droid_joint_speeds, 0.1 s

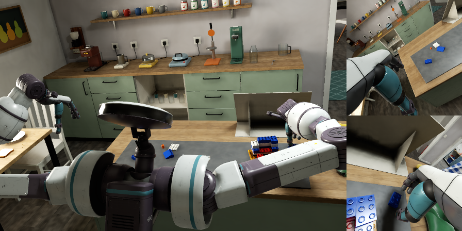R joints 145 68 -120 95 -115 60 -119, 807 -532 80, 0 -1 -100, 90 -43 1, 58, tips 21 19 153, 34 97 154, 9 97 154. L joints 118 107 -33 131 110 -96 30, 361 459 395, 0 0 -100, -100 1 0, 119, tips 21 14 152, 30 -130 154, 6 -130 154. Torso joints 374. Base. Camera -707 -433 962, 85 31 -42, 28 -95 -13

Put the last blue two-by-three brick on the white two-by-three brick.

[-0.15, 0.03, 0.17, 0.01, -0.05, 0.04, -0.02, 0.51, 0.000, 0.000, 0.000, 0.000, 0.000, 0.000, 0.000, 0.000, 0.000, 0.01, 0.03, -0.04, 0.02, 0.00, 0.03, -0.01, 0.00, 0.000, 0.000, 0.000, 0.000, 0.000, 0.000, 0.000, 0.000, 0.000, 0.012, 0.000, 0.000, 0.00]
